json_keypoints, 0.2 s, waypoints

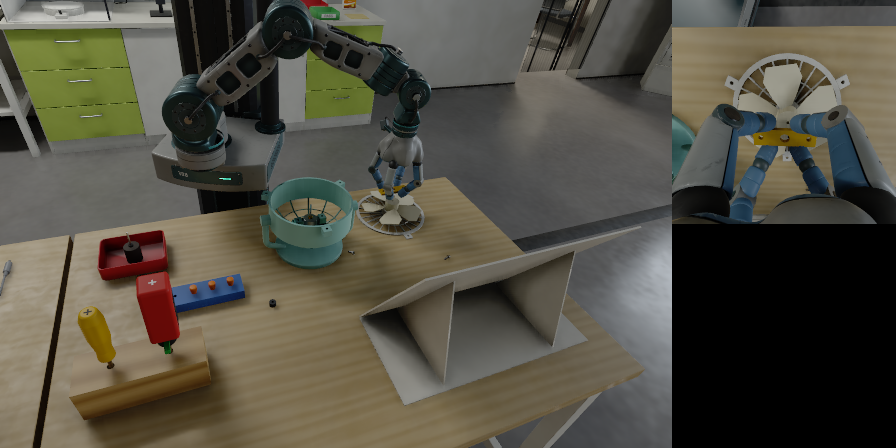R 153 524 81, 0 1 -100, 35 94 1, 30, tips 0 -26 156, 23 0 156, 0 23 156, -24 0 157. Base. Camera 1036 395 654, -78 -1 -62, -7 99 8
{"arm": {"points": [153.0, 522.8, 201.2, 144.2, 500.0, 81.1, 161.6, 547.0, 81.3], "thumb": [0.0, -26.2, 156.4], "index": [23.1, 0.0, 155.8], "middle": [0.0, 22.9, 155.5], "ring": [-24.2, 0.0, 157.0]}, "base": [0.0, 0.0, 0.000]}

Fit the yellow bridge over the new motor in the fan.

{"arm": {"points": [176.4, 495.8, 240.9, 170.1, 479.4, 120.9, 182.4, 512.6, 121.0], "thumb": [0.0, -17.8, 153.4], "index": [11.9, -0.5, 151.3], "middle": [0.0, 13.5, 151.9], "ring": [-9.8, 0.0, 150.9]}, "base": [0.0, 0.1, 0.000]}
